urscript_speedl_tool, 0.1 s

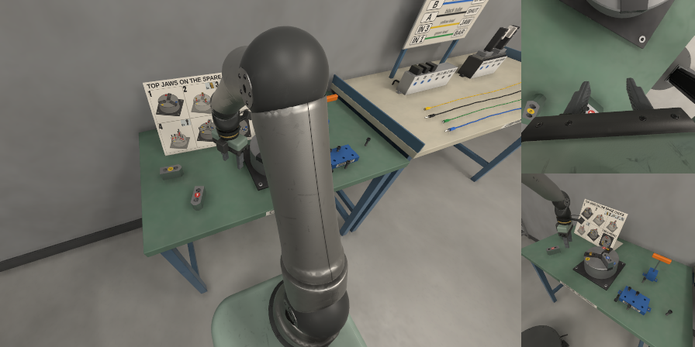R -96 546 512, 0 100 1, 80 0 -60, 56. Camera 1487, 0 77 64, 100 0 0

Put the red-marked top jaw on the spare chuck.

speedl(in_tool([-0.233, -0.150, 0.083, -0.02, -0.02, -1.20]), a=5)
rq_move(125)
